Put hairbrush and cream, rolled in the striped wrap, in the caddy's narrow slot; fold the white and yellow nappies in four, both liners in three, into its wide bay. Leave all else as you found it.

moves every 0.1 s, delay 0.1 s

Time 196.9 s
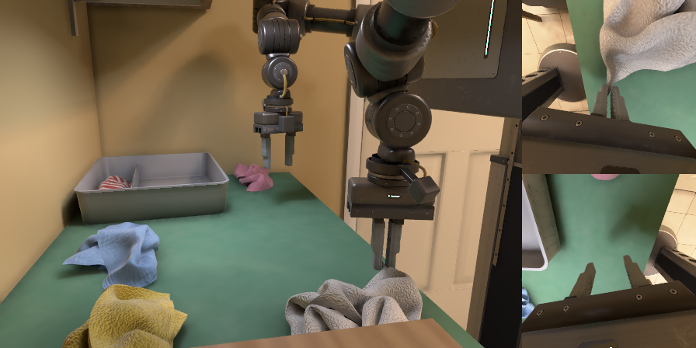C513 R506548474500600500586500551051e503453529 L541563379500600500400500510008e533465326

L489476524500507500500
L488480528500511499500
L487482530500513499500e489481531
L486483531500513500500
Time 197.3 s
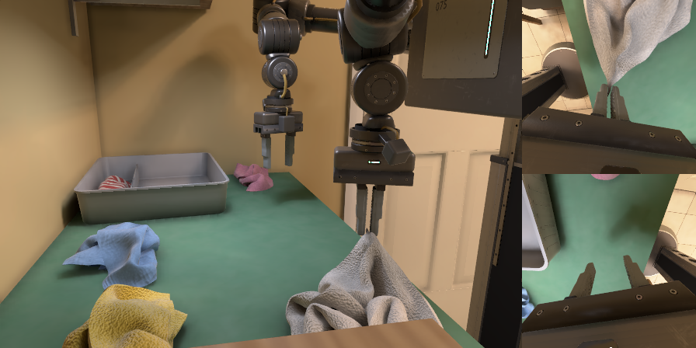C513 R506548474500600500586500551051e503453529 L537554389500600500402500520008e529457335

L486483532500514501500
L486483532500514500500
L487484531500514500500
L487484531501513500500
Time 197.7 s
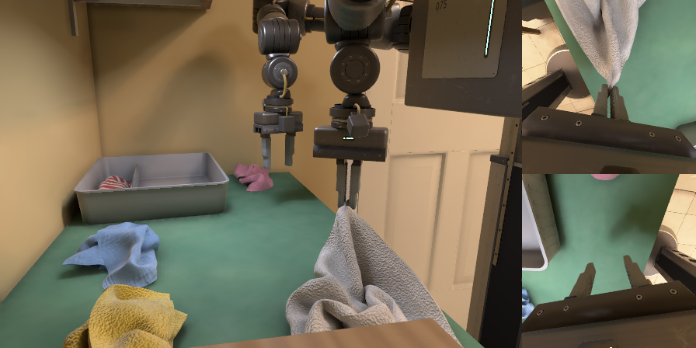C513 R506548474500600500586500551051e503453529 L531548401500600500407501537007e525450347

L486483531501513500500
L487483531500512500500
L489486526500511501500
L492490519500508501500e500489519
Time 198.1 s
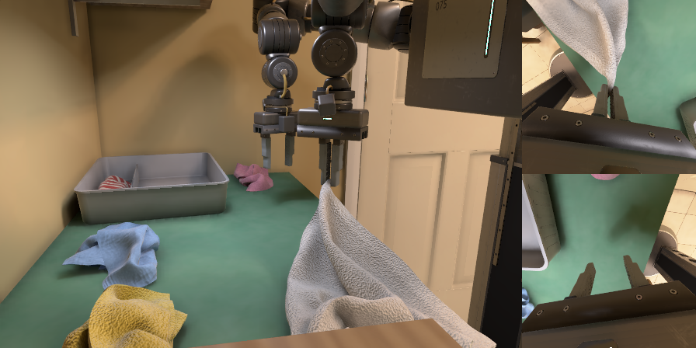C513 R506548474500600500586500551051e503453529 L526541413500600500414500552007e523445357

L495495510
L498498504500502500500
hold
R500500500
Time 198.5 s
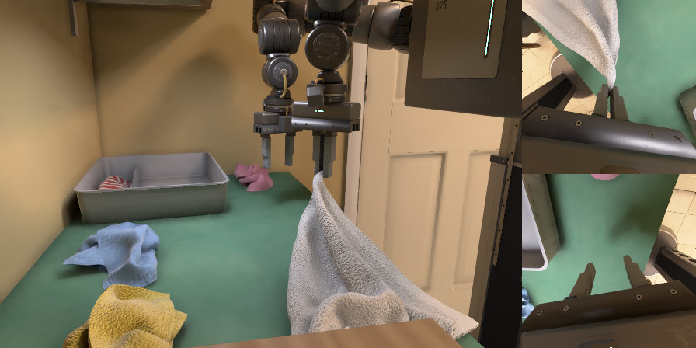C513 R506548474500600500586500551051e503453529 L524540416500600500417500556006e523443362

hold
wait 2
L500498500
Re499499499 L500496500e500496499
Re499499499 L500493500e500494499
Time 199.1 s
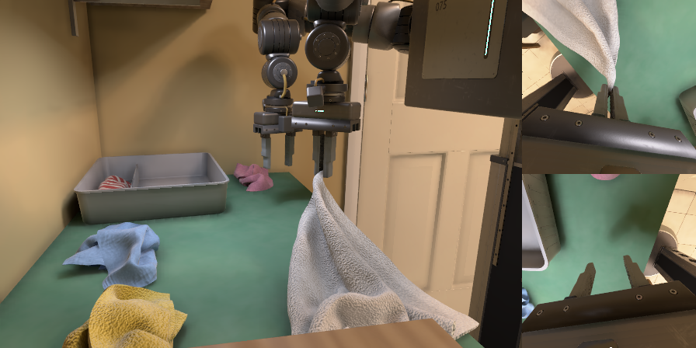C513 R506548474500600500586500551051e503453529 L524539416500600500417500556006e523442362

R500501500e499498499 L500491500e500492499
Re498498499 L501490500e500490499
Re498497498 L500488500e500487500
Re498497498 L500486500e500485500
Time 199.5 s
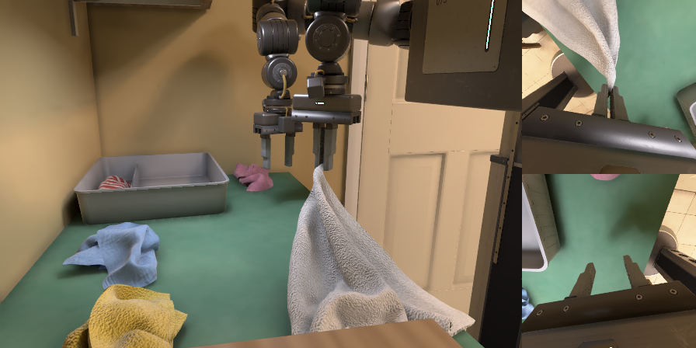C513 R506548474500600500586500551051e502453528 L525536416500600500417500556006e523440362

Re498497498 L500484500e500484500
Re498496498 L500482500e500482499
Re498496498 L500481500e500481499
Re499496498 L500480500e500480499
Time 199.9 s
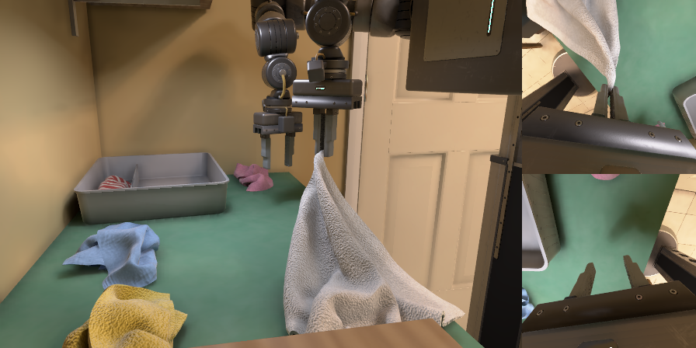C513 R506548474500600500586500551051e502451528 L524529416500600500417500556006e523433362

Re499496498 L501478500e500479499
Re499496498 L501477500e500477499
Re499495498 L500476500e500476500
Re500495497 L500476500e500476500
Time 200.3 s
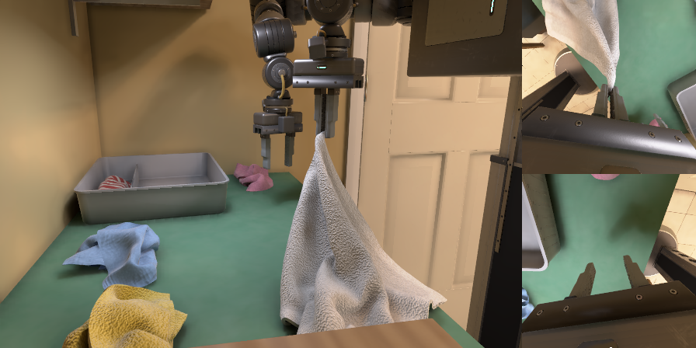C513 R506548474500600500586500551051e501450527 L525521416500600500417500556006e524425362

Re500494497 L500475500e500475500
Re501494497 L500474500e500475499
Re501494497 L500474500e500475499
Re501494497 L500474500e500475500
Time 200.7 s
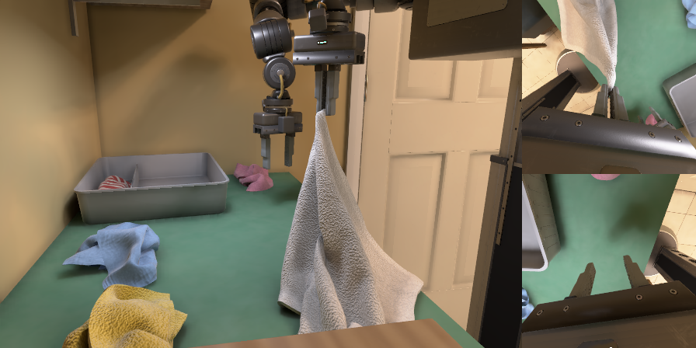C513 R506548474500600500586500551051e501447525 L524510416500600500417500556006e524413362

Re502494497 L500474500e500474500
Re502493497 L500475500e500474500
Re502493497 L501476500e500475500
Re502493497 L501477500e500476500
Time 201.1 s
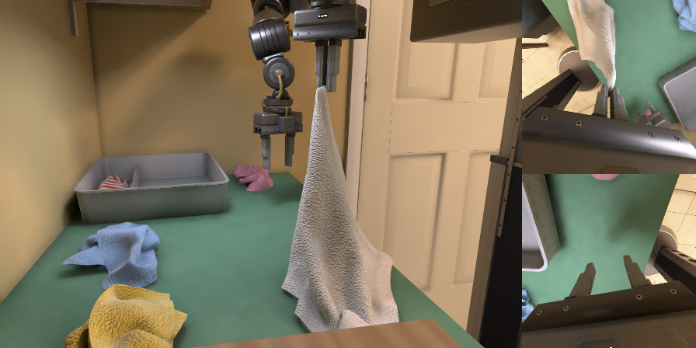C513 R506548474500600500586500551051e502445524 L524501416500600500417500556006e524406362

Re503494497 L500477500e500477500
Re503493497 L500478500e500478500
Re503493497 L500480500e499479500
Re503493496 L500481500e499480501
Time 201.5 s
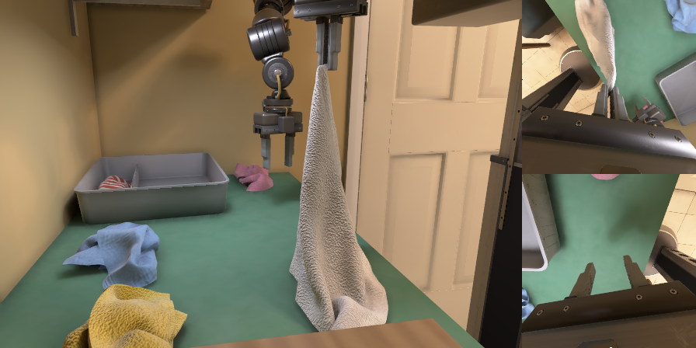C513 R506549474500600500586500551051e503442523 L524492416500600500417500556006e524397362

Re503494497 L500483500e499482500
R501499500e503495497 L500484500e500484500
Re502496498 L501487500e500487500
Re502496498 L500488500e500488500
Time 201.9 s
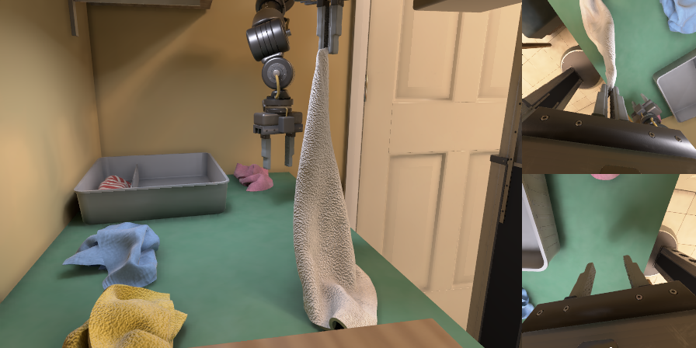C513 R507549474500600500586500551051e504440522 L524486416500600500417500556006e523390362

L500490500e500490500
R500499500 L500492500e500492500
L501495500
hold
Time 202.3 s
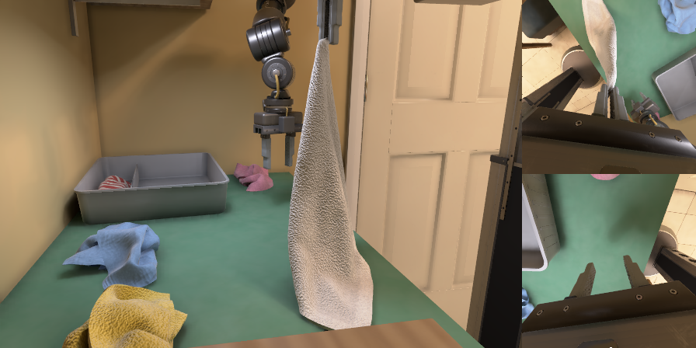C513 R506548474500600500586500551051e505439521 L525483416500600500417500556006e523386362

L500498500
hold
hold
hold
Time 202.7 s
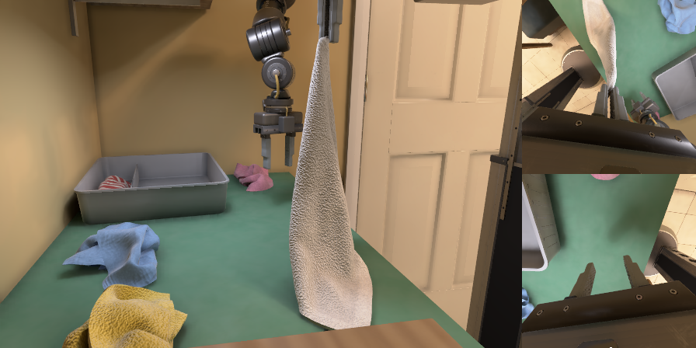C513 R506548474500600500586500551051e505439521 L524482416500600500417500557006e523385362

hold
hold
hold
hold
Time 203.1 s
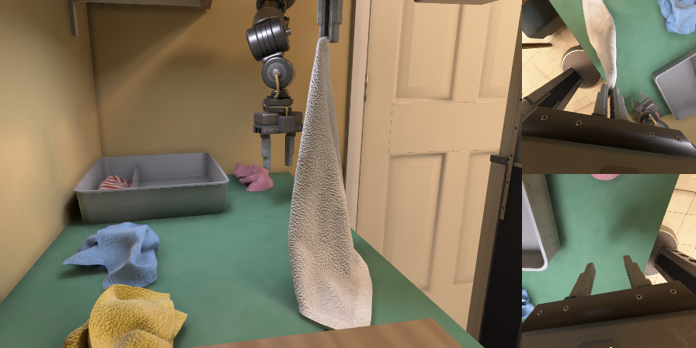C513 R506548474500600500586500551051e505439521 L524482416500600500417500556006e523385362

hold
hold
hold
hold
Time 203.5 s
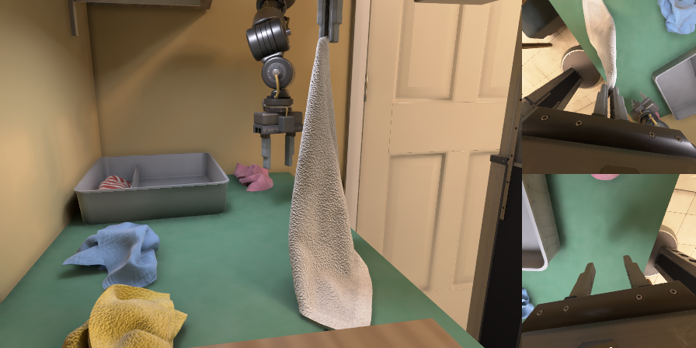C513 R506548474500600500586500551051e505438521 L524482416500600500417500556006e523385362

R502500494498502499500
R505500487495504498500
R508501478492507497500
R511501471489509496500
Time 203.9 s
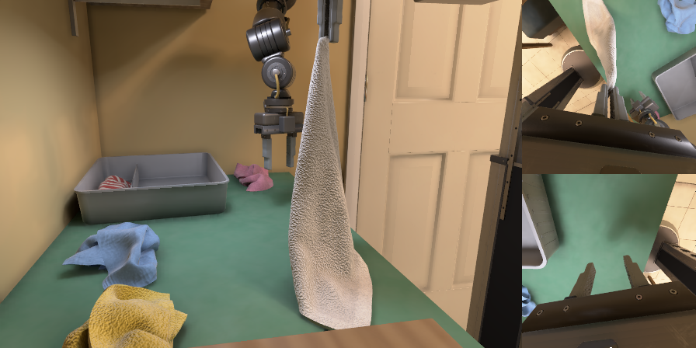C513 R508548470502600494588501547051e505440522 L524482416500600500417500556006e523385362

R512502467488510495500
R512502467488510495500
R511502467488510496500e506512502
R511501467487510496500
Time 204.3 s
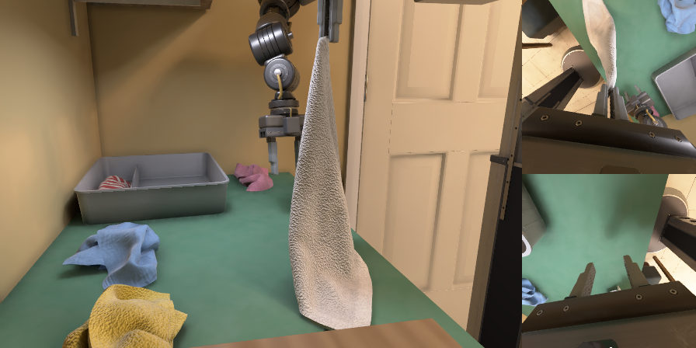C513 R512549459506598480593501536051e507444522 L524482416500600500417500556006e523385362

R512501467487511496500
R511501468488510495500
R509501473490509496500
R506500480492506497500
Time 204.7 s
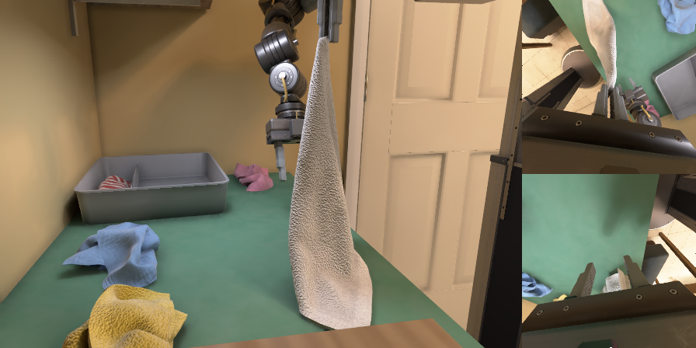C513 R516550445508592463598500521051e511451523 L524482416500600500417500556006e523385362

R504500489
R502500496498501500500
hold
hold
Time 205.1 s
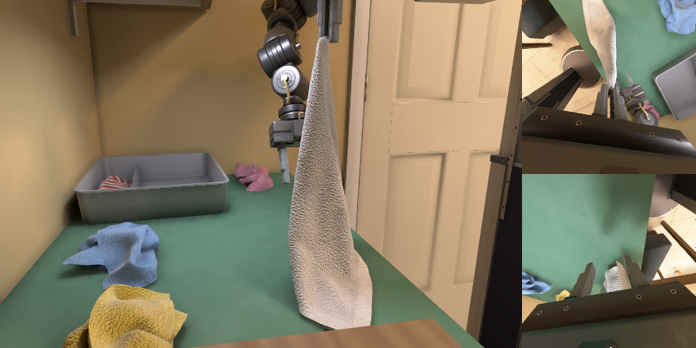C513 R517550442508591459598500518051e512453524 L524482416500600500417500556006e523385362

hold
R501502498497500499500
R502505495494500499500
R504508491490500498500
R505510488487500498500
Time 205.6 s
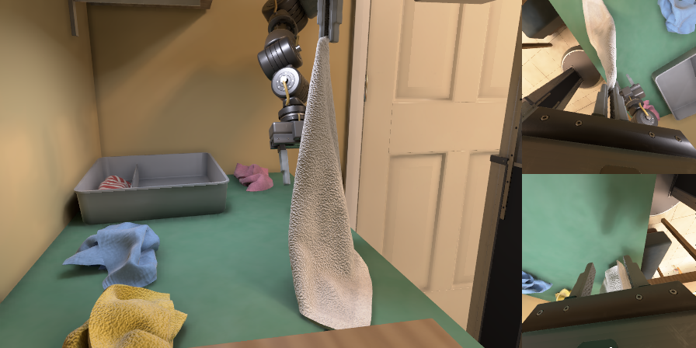C513 R518551441509589456598500518051e513454525 L524482416500600500417500556006e523385362

R505511487486500497500
R505511486485500497500
R505510486485500497500e514518502
R505510487485500498500e514518501
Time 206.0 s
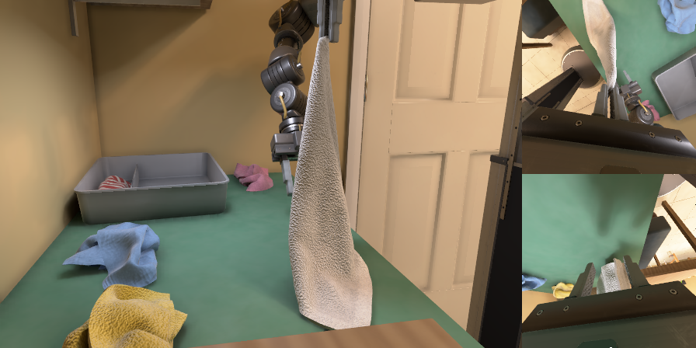C513 R520555436512578439598499519051e519463528 L524482416500600500417500556006e523385362

R504508489488501498500
R504507492491501499500
hold
R501501499498500500500
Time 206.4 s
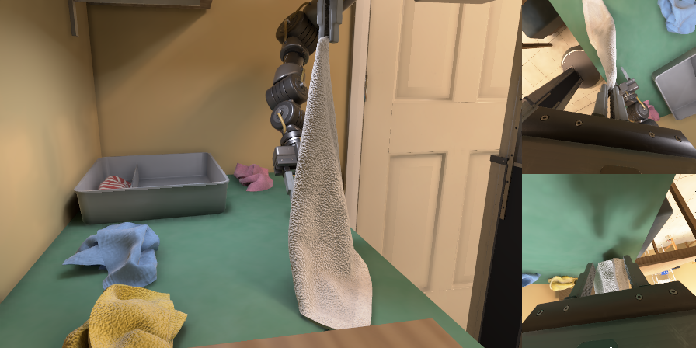C513 R521559432513568428598500518051e523468527 L524482416500600500417500556006e523385362

hold
hold
hold
R501501497
R503502494
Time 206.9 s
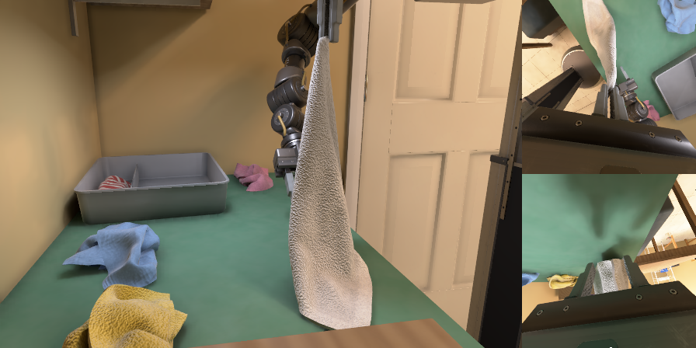C513 R521559432514567427598500518051e523468527 L524482416500600500417500556006e523385362

R504504489
R505505486
R506505484
R506505485
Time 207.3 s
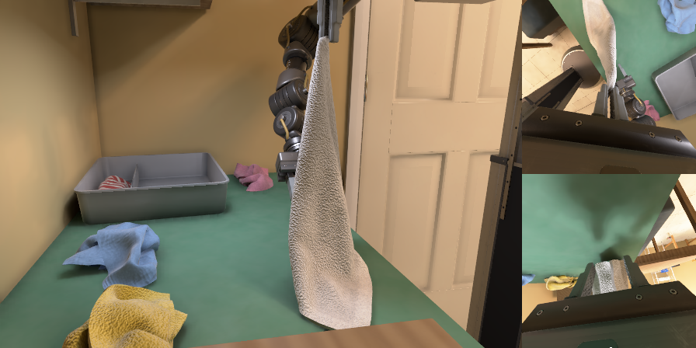C513 R523560427514567427598500518051e524471523 L524482416500600500417500556006e523385362

R505504488
R504503491
R502502495
R501501498
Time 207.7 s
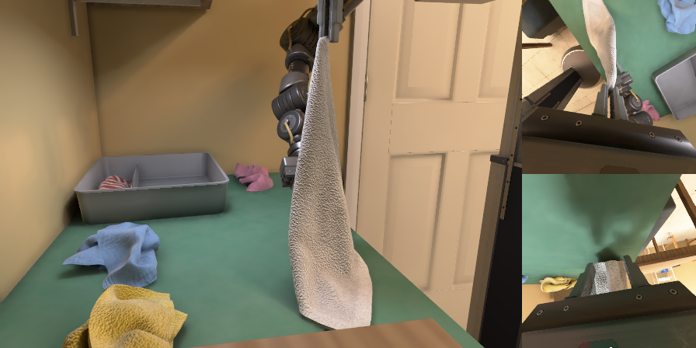C513 R525562423514567427598500518051e525472520 L524482416500600500417500556006e523385362

hold
hold
R500500500500500500490
hold
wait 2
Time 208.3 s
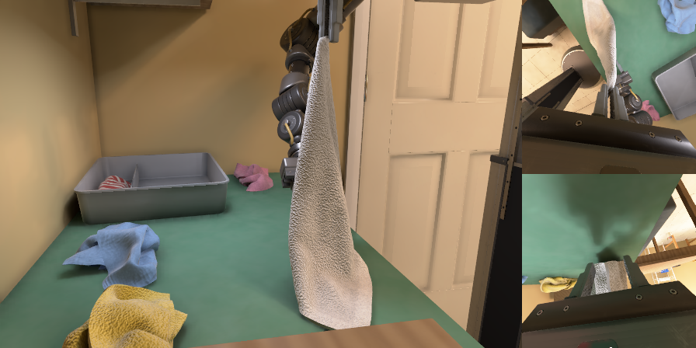C513 R525562423514567427598500518045e525473520 L524482416500600500417500556006e523385362

hold
hold
R500499500500500500484
hold
hold
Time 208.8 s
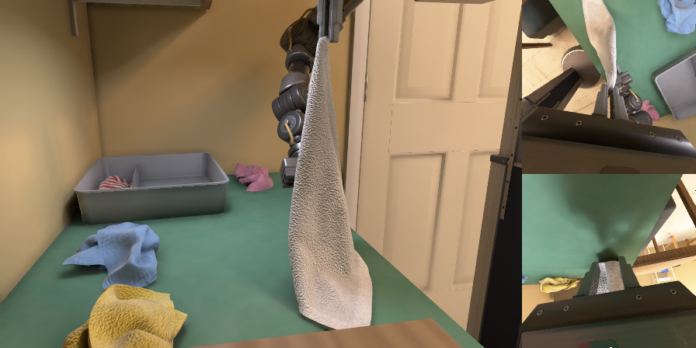C513 R525562423514567427598500518028e525473520 L524482416500600500417500556006e523385362

hold
R500500500500500500484
R499500500
hold
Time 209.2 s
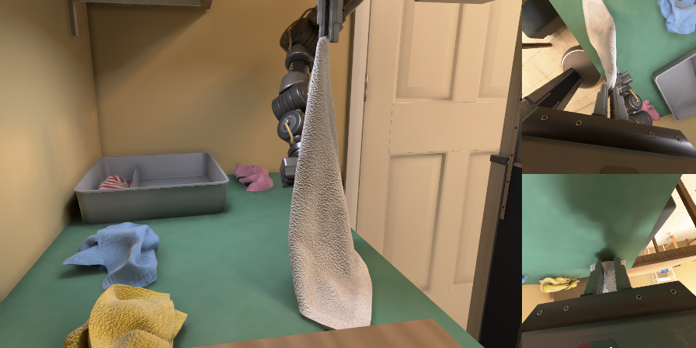C513 R525562423514567427598500518012e525473520 L524482416500600500417500556006e523385362

hold
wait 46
R500500500500500500495
hold
hold
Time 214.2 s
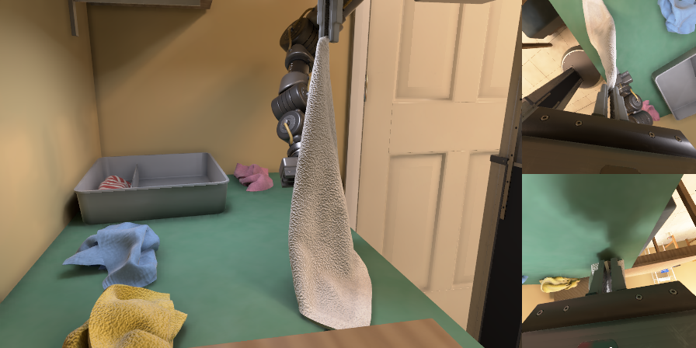C513 R524562423514567427598500518009e525473520 L524482416500600500417500556006e523385362

hold
hold
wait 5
R500498503501500500500 L501500498500504500500
R499495507503500501500 L502500495500508500500
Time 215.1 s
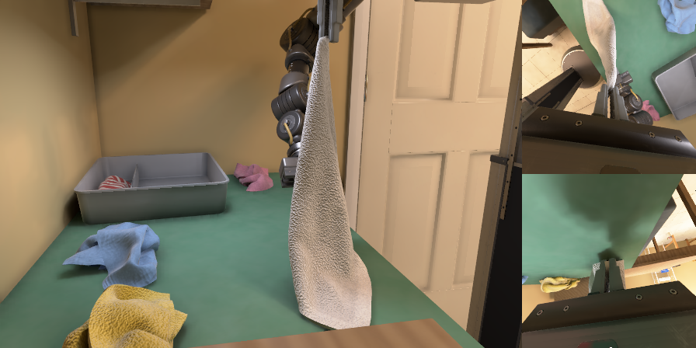C513 R524562423514567427598500518004e525472520 L524482416500600500418500557006e523385362

R498492512505500501500 L503500491500514500500
R498491515506500501500 L504500488500518500500
R497490517507499501500 L504500486500521500500
R497489516507499502500e489483509 L505500486500521500500
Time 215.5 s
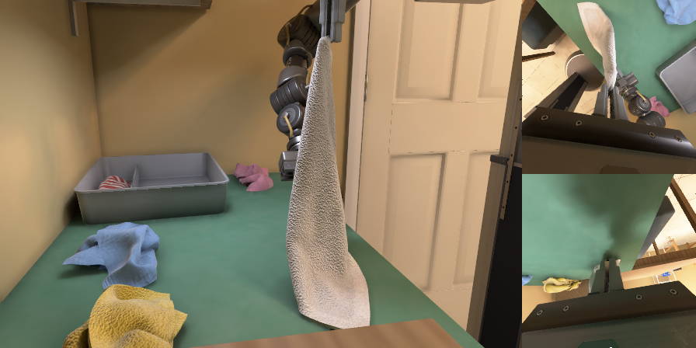C513 R524559427513571431598500518004e523469523 L525482413500600500428500569006e524385359

R497489517507500502500e489482509 L504500487500521500500
R498489516507500501500e490484508 L504500487500520500500
R498489517507500501500 L504500487500520500500
R497487515507499501500 L505500487500521500500
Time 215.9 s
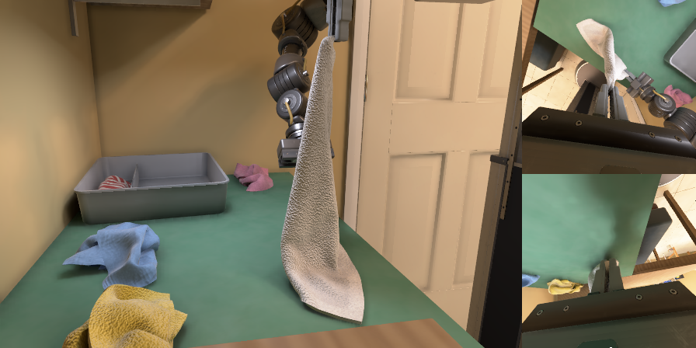C513 R523555433511578438598500518004e519463526 L527482408500600500449500586006e525384355

R499484513507500501500 L504500487500521500500
R499482512507500501500 L504500487500521500500
R500481511508500502500 L504500487500520500500e504496489
R500480511508499502500 L504500487500520500500e504496489
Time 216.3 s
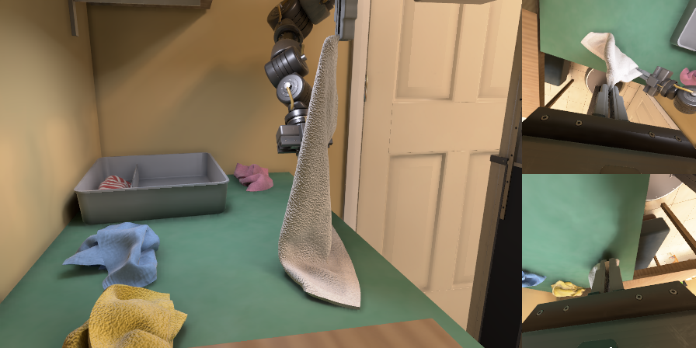C513 R522549439510583445598500518004e516457529 L529483403500600500475500597005e526384350

R500480511507500501500 L505500487500520500490e504498489
R500480511507500501500 L505500486500521500500e505498488
R500480510507500501500 L504500487500521500500
R499479510507500501500 L504500487500521500500
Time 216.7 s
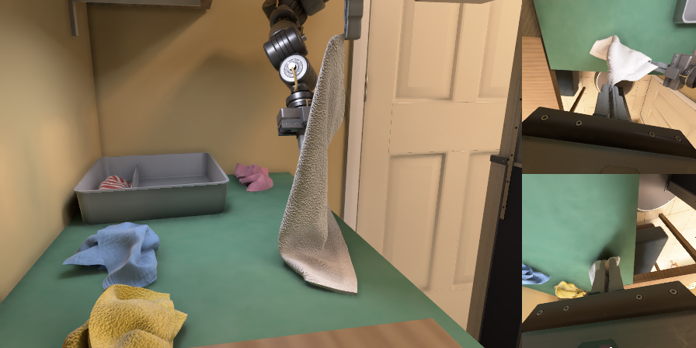C513 R522541444508589455598500518004e511448530 L530483397500600500506500600004e529383344

R500478508507500501500 L504500487500520500500
R501477506508500501500 L505500486500520500500
R502476504508499501500 L505500487500520500500
R501475504508499501500e486473484 L504501487500521500500
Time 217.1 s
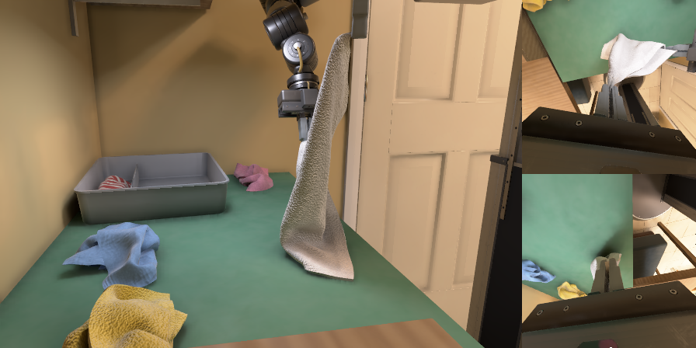C513 R522533446507592462598500518004e508443528 L532483393500600500529500596004e530383340

R501475504507500502500 L504501487500521500500
R501475504507500502500 L504500487500521500500
R501475504507500501500 L505500487500521500500
R501474503508500501500 L504500487500521500500
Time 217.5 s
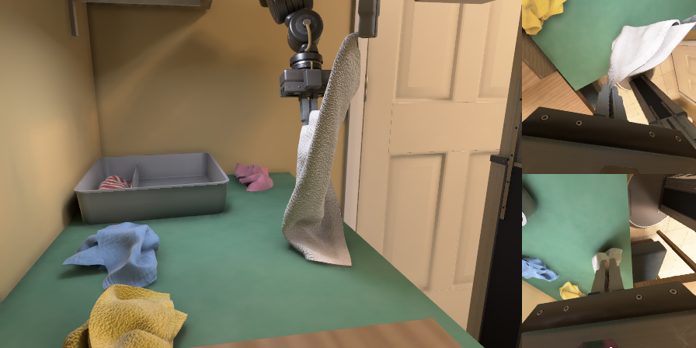C513 R522524448505596472598501518004e503433523 L533483388500600500555500584004e532383335

R502473501508500501500 L504500487500520500500e507498488
R502472498508500501500 L504500487500520500500
R503471496507500501500 L505500487500521500500
R503471495507500501500 L505500486500521500500
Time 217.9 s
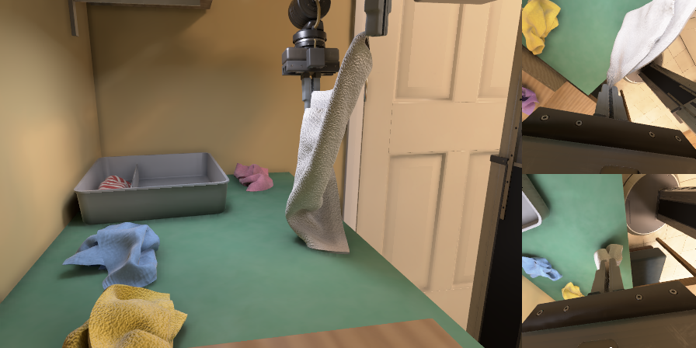C513 R523513449503598481598500518004e500423515 L535483383500600500575500566004e535383330

R503471495508500501500 L504500487500521500500
R503470495508500501500e497465469 L504500487500521500500
R503470495508500502500e499459469 L504500487500521500500
R503471495507500502500e502456470 L504500487500520500500
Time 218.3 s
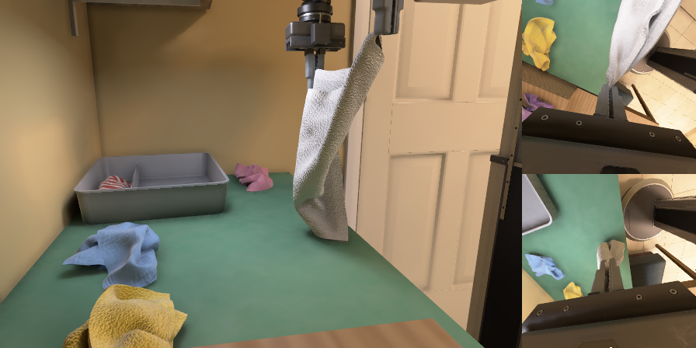C513 R524500446501600492598500518004e498407501 L537483377500600500592500539004e538384323

R503476495506499501500e503465476 L504500489500517500500
R502482497504499500500e504476484 L503500492500513500500
R501491499503500500500e502489491
hold
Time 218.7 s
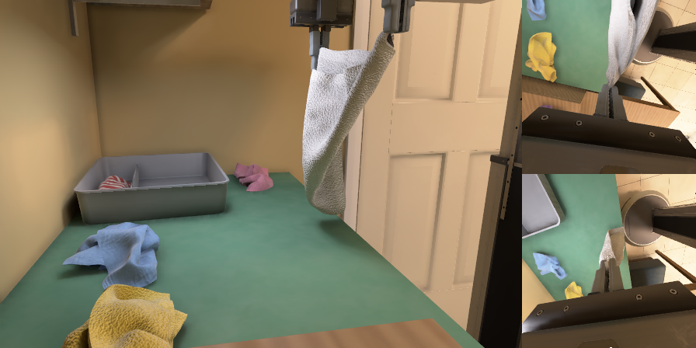C513 R525492445500600499598500519004e499398494 L538483373500600500598500520004e540384320

hold
hold
L501500500500501500500
hold
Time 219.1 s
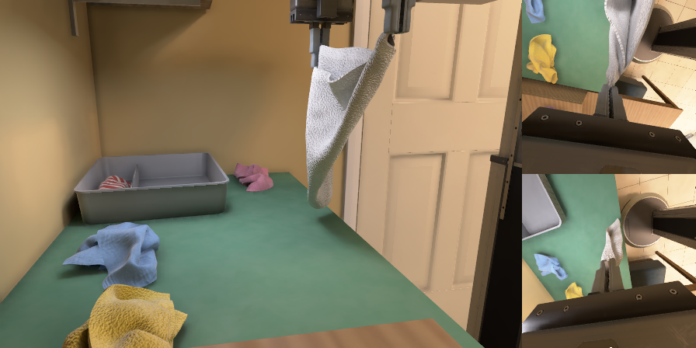C513 R525492445500600500598500518004e499397493 L538483373500600500598500519004e541385320

hold
R500499500
hold
hold
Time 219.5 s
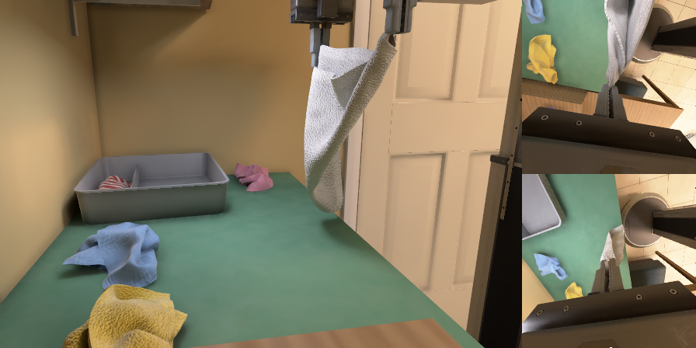C513 R525492445500600500598500518004e499397493 L538484373500600500598500518004e541385320

L500499500
hold
hold
L500500500
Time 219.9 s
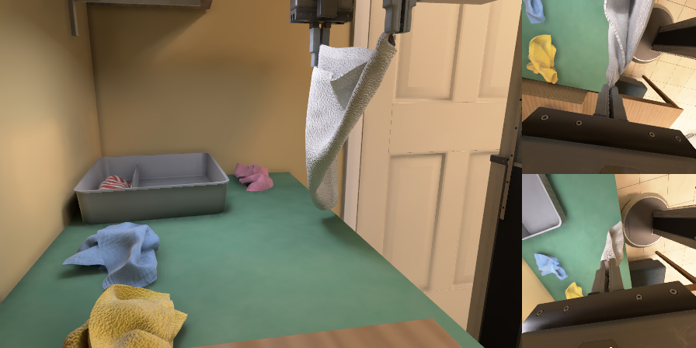C513 R525491445500600500598500518004e499397493 L538483373500600500598500518004e541384320

hold
hold
hold
hold
